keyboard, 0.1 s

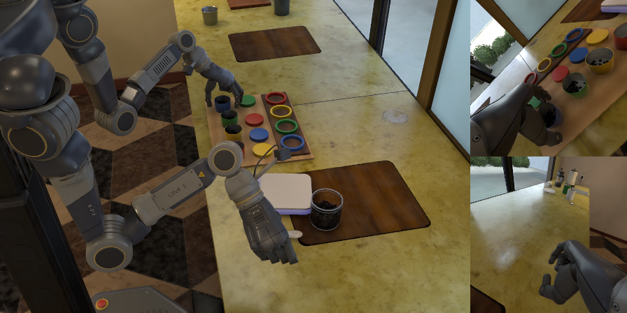R 76 788 650, 40 91 11, 24 1 -97, 12, tips 17 28 106, 18 66 108, 6 43 75, -10 40 66, -21 39 59. L -78 855 1315, 0 100 0, -100 0 5, 71, tips 15 -3 124, 24 -89 126, 6 -89 125, -10 -40 61, -22 -40 55. Base. Camera 887, -3 63 77, 100 5 0

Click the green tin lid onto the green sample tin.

-
